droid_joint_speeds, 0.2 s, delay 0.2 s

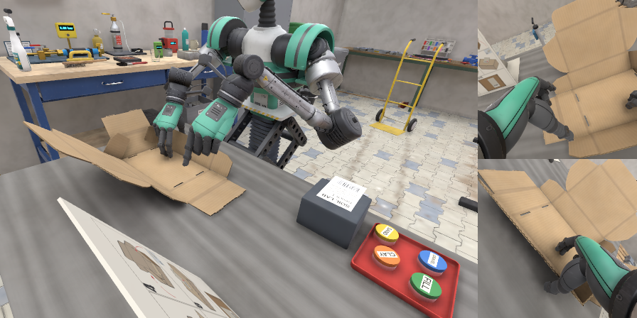R joints 50 21 -53 108 32 -87 35, 475 20 22, -10 -1 -99, 90 43 -10, 73, tips 15 2 124, 24 92 125, 6 90 126, -10 40 66, -21 39 60. L joints 44 45 -20 109 51 -93 48, 534 233 118, -10 -32 -94, -96 -20 17, 70, tips 15 12 123, 15 -102 125, 6 -44 75, -10 -40 66, -21 -39 59. Torso joints 239. Base. Camera 871 670 409, -64 -59 -49, -70 71 7

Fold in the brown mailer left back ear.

[0.00, 0.00, 0.00, 0.01, 0.00, 0.00, 0.00, 0.14, 0.000, 0.000, 0.000, 0.000, 0.000, 0.000, 0.000, 0.000, 0.000, 0.000, 0.000, 0.000, 0.000, 0.000, 0.000, 0.16, -0.43, 0.21, -1.14, 0.39, 0.21, 0.14, 0.27, 0.000, 0.000, 0.000, 0.000, 0.000, 0.000, 0.000, 0.000, 0.000, 0.000, 0.000, 0.000, 0.000, 0.000, 0.000, 0.000, 0.000, 0.000, 0.00]
